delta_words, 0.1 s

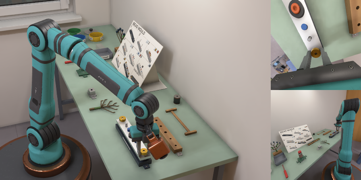R 48 985 1132, 0 100 1, 97 0 23, 31. Camera 1050, 1 52 85, 100 -1 0

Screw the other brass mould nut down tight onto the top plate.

R up 1 cw 40 close 3
